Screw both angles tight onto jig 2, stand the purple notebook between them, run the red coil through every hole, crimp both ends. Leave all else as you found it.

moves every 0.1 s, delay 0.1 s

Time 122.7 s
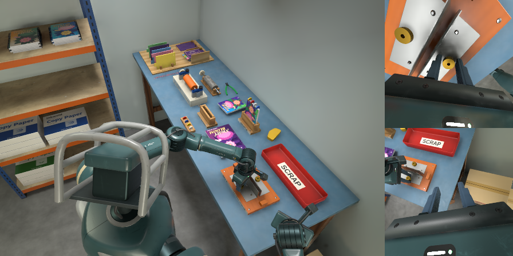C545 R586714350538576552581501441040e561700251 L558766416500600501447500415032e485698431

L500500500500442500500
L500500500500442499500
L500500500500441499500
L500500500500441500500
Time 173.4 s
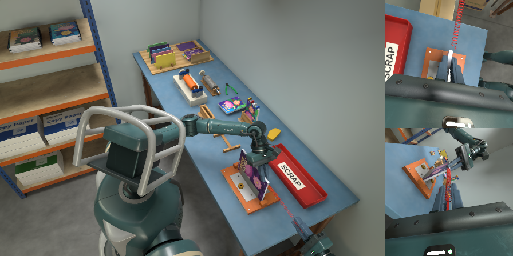C545 R595732361459500591518402508011e547734284 L576732402521585451408500461008e498706458

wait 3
R500499504
R500498507
R499498508
R498499506499500502500
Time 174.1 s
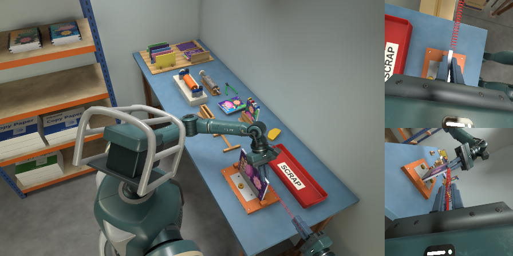C545 R595731363459500591518402508011e548734285 L576732402521585451408500461008e498706458

R498500504494500513500
R499501501489500526500
R500501500483500539500
R500500500479500547500
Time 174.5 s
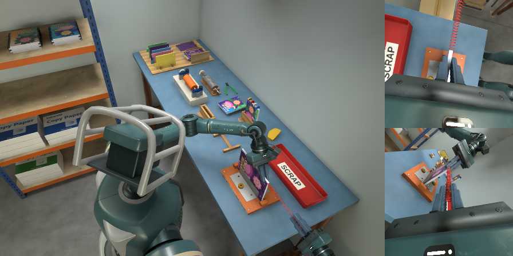C545 R594731364459500591542411519011e548733284 L576732402521585451408500461008e498706458

R499500500477499552500
R499500501477500553500
R499500501477500553500
R499500501477500553500
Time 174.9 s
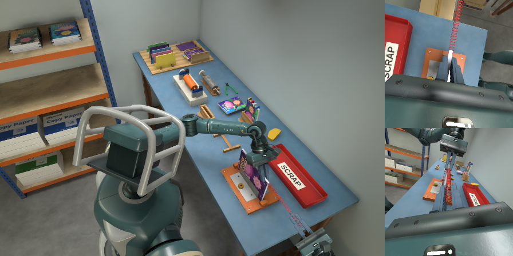C545 R594732364460500591588473539011e549730280 L576732402521585451408500461008e498706458

R499500501477499553500
R500500501477500553500
R500500501477500553500
R500500501477500553500
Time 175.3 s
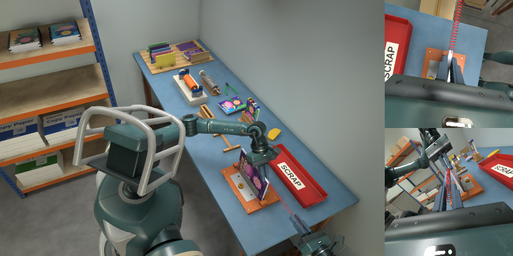C545 R593732364459500591577553535012e551727278 L576732402521585451408500461008e498706458

R501500501476500553500
R500500500476500553500
R500500500476501552500
R500500501476501552500
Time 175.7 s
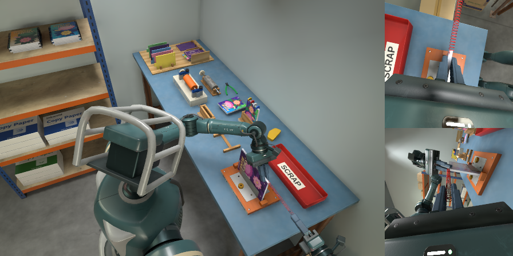C545 R593731364459499591515599508012e552724276 L576732402521585451408500461008e498706458

R501500501476500553500
R501501501476500553500
R500500501476500552500
R500500501476500552500
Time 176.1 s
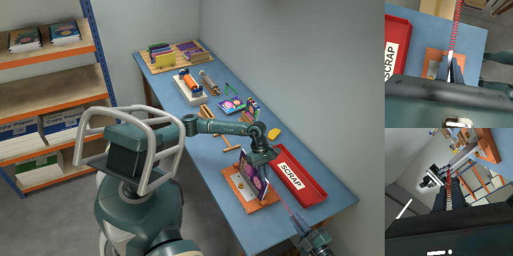C545 R593731365459500591443579475012e554720274 L576732402521585451408500461008e498706458

R500500501476500553500
R501500501476500553500
R501500501477500553500
R501500501477500553500
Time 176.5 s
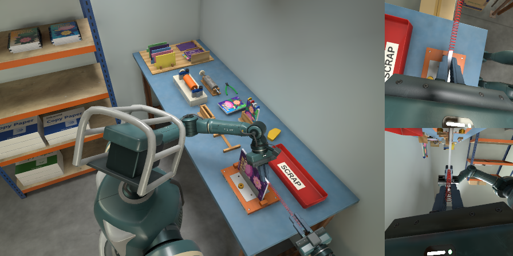C545 R593731365459500591409507459011e555716273 L576732402521585451408500461008e498706458

R501500501477500553500
R501500501476500553500e505487498
R500501501476500553500
R500501501477500552500
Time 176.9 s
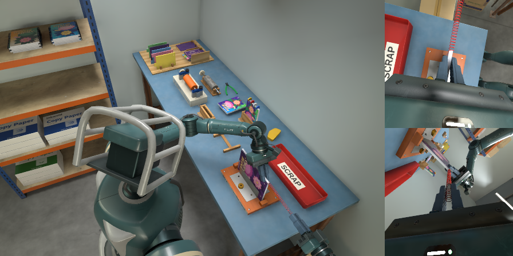C545 R593731365458500591435430470012e557711273 L576732402521585451408500461008e498706458

R501501501480500546500
R501501501483501538500
R500501501489501522500
hold
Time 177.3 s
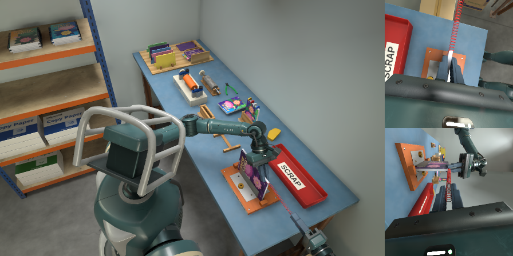C545 R594731365459499591489401494012e558709273 L576732402521585451408500461008e498706458

R500501501499500501500
hold
hold
L500500500500500500522
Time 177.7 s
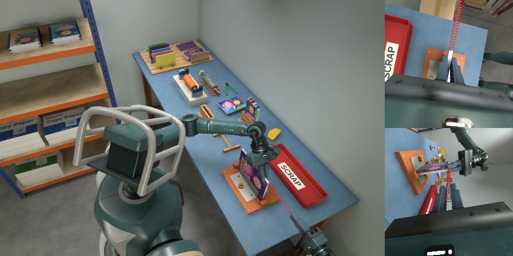C545 R594731365459499591492400495011e558709273 L576732402521585451408500461008e498706458

hold
hold
hold
hold
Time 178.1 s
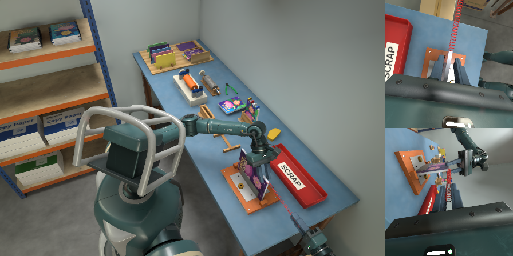C545 R593731366459499591492400495011e558709273 L576732402521585451408500461030e498706458

hold
L501500498
L504499492
L507498485
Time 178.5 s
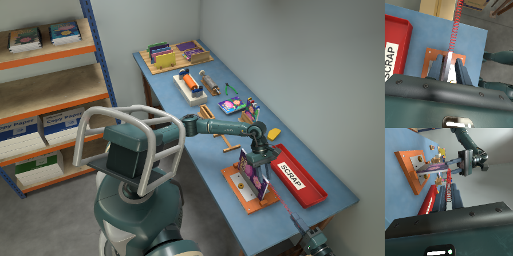C545 R593731366459499591492400495011e558709273 L577732401521585451408500461030e499706457

L509497479
L510497477
L510497478501499501500
L508498482501499501497
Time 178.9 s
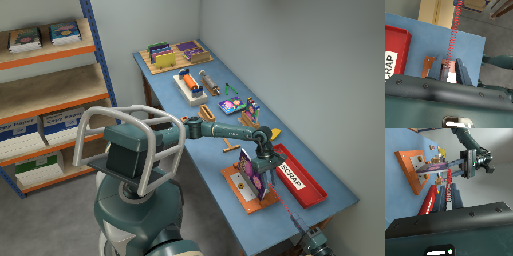C545 R593731366459499591492400495011e558709273 L581730392521585452408500460030e505704451

L505499489
L502500497499500499497
L500500500
L499500500500500500497
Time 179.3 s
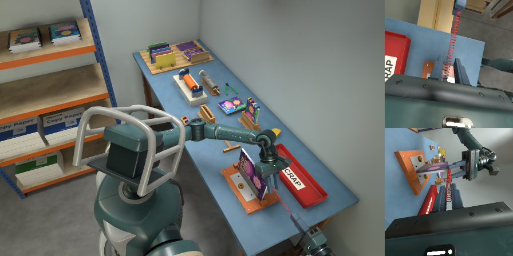C545 R593731366459499591492400495011e558709273 L582730389521585452408500460024e506704450

hold
L500500500500500500497
hold
L500500500500500500497
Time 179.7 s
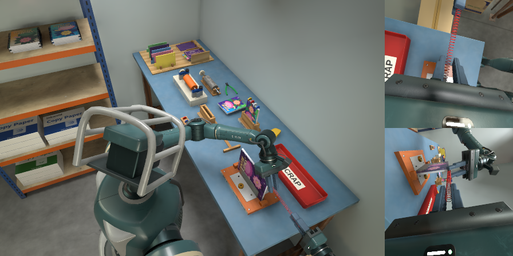C545 R593731366459499591492400495011e558709273 L582730389521585452408500460018e506704450

hold
L500500500500500500497
hold
L500500500500500500497
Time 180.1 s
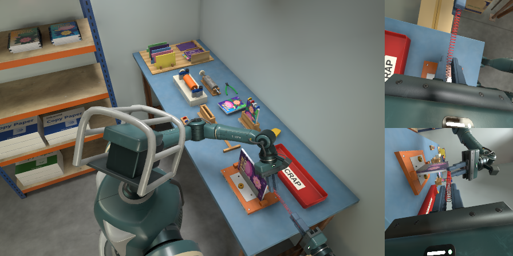C545 R593731365459499591492400495011e558709273 L582730389521585452408500460012e506704450

hold
R501500500499501500509
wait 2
R500500500
R500500500501500497500
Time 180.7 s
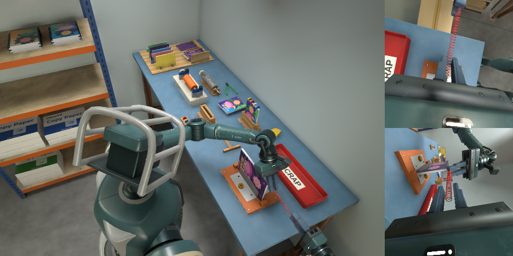C545 R594731365459500591492400496020e558709272 L582730389521585452408500460012e506704450

R500500500507500484500
R500500500513500469500
R500500500519500456500
R499500500522500448500
